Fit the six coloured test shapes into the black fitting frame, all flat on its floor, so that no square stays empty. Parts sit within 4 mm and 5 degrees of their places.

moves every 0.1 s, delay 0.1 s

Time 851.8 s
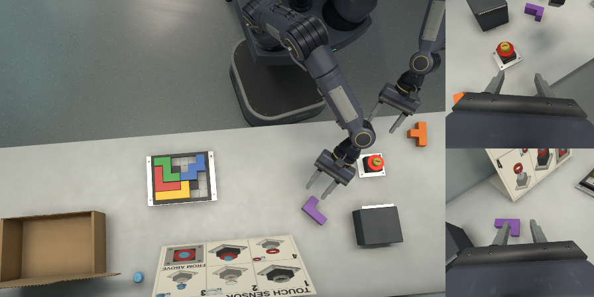C576 R571803290454564438419500559044e554729382 L625801344467573440413500549065e652711442

R506526494499506500500
R504525493499505500500
R501519495500503500500
R499511496
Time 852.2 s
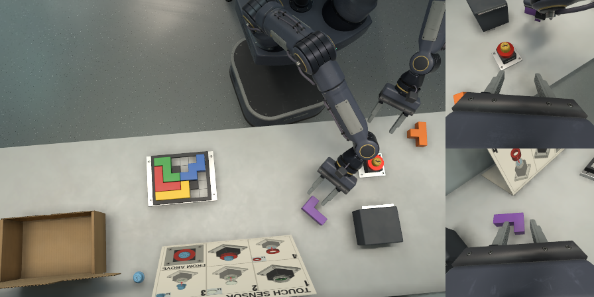C576 R574814287449563442425500566044e561738377 L625801344467573440413500549065e652711442

R496510496
R495511495
R495511496
R497508498
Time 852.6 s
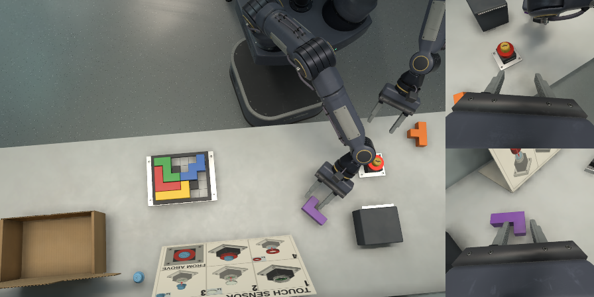C576 R572819285449564442425499566044e562743374 L625801344467573440413500549065e652711442

R498503499
hold
hold
R500499501500501500460
R500499501500501500460
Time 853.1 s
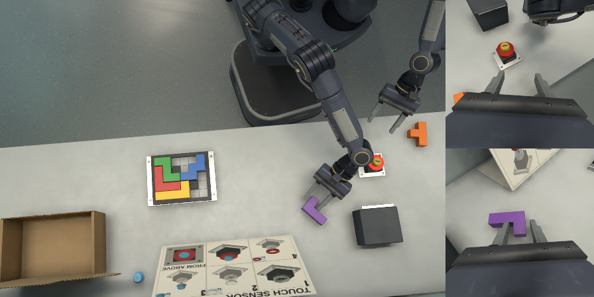C576 R572820284449564442425500566044e562743373 L625801344467573440413500549065e652711442

R500500501500500500460
hold
R499499501
hold
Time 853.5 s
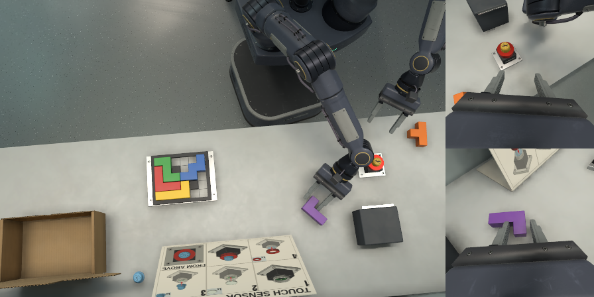C576 R572820284449564442425500566044e562744373 L625801344467573440413500549065e652711442

hold
hold
R500499501499500500465
hold
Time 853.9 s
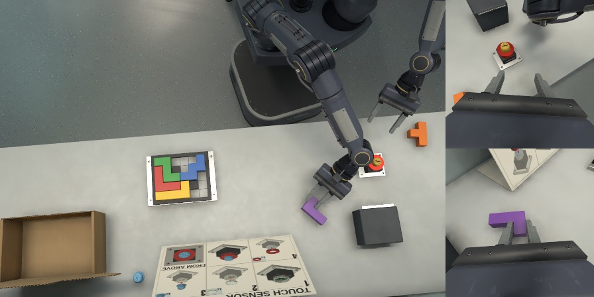C576 R572820284449563442425500566026e562743374 L625801344467573440413500549065e652711442

R500498501
R499493501
R499487501
R500479501
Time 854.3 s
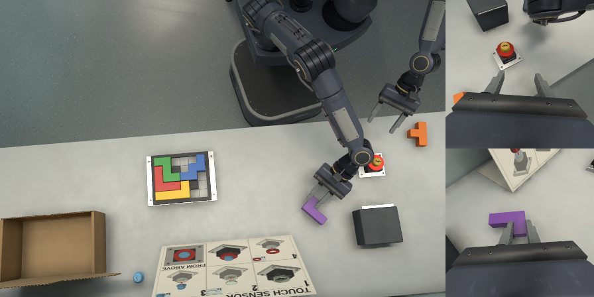C576 R572819285448563442425500566026e562743374 L625801344467573440413500549065e652711442

R500474501
R500476501
R499481500
R499490500
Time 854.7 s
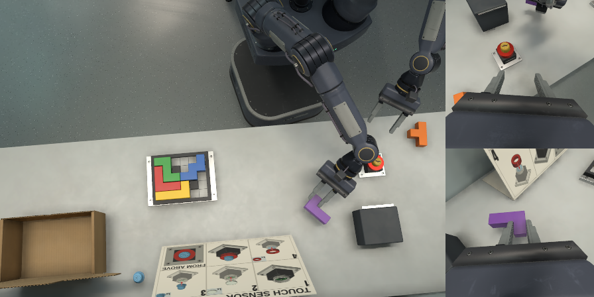C576 R572809285449563442425500566026e560739376 L625801344467573440413500549065e652711442

hold
hold
L509502505501498501478
L520505510502495502500
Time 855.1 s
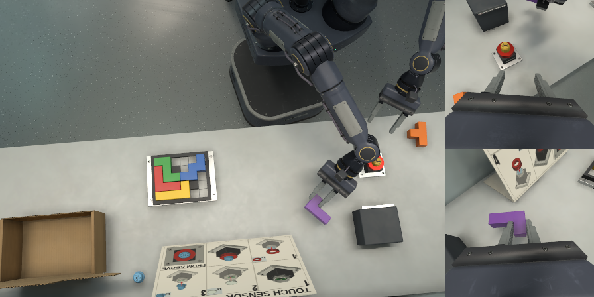C576 R572808284449563442425500566026e559738376 L627801344467573440412500548065e653711442

L532506515502492502500
L540506518501490503500
L545503517499488503500
L547501516498487502500
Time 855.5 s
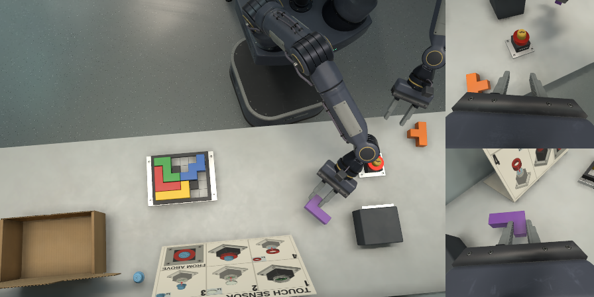C576 R572808284449563442425500566026e559738376 L640804350472573438407495537043e657711446

L547500514497486500500
L547501511495486499500
L541503508495488498500
L535505505496490497500
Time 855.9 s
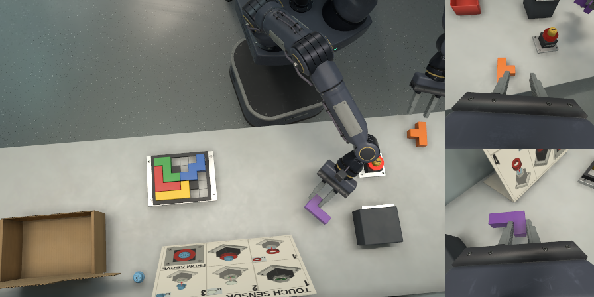C576 R572808284449563442425500566026e559738376 L661804355485569429402497518043e663711455

L524507502497492498500
L514509499498495499500
L506506498
hold
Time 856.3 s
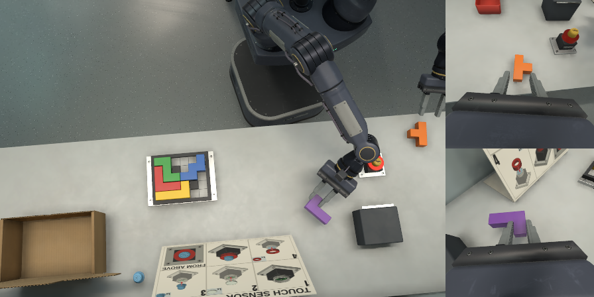C576 R572808284449563442425500566026e559738376 L670808355494567426400500508043e672716457

R499498501
L499499501
hold
hold
hold
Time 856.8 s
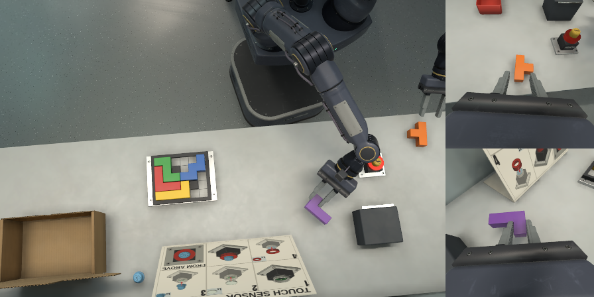C576 R572808284449563442425500566026e559738376 L670808355494567426400500508043e672716457

L498499501
hold
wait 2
L499507497
L498515493
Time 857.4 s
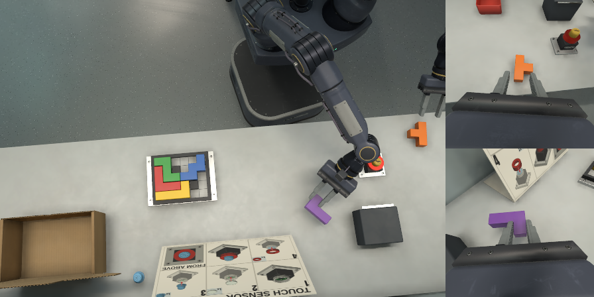C576 R572808284449563442425500566026e559738376 L670808355494567426400500508043e672716457

L499519491
L499516491
L499515492499499499500
L499513493
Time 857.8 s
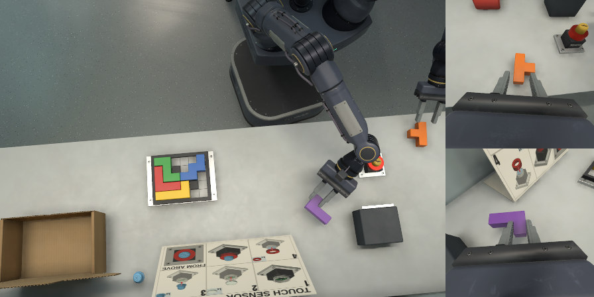C576 R572808284449563442425500566026e559738376 L670815351494567426400499508043e683724454

L499510495
L498506496
L499504498
hold
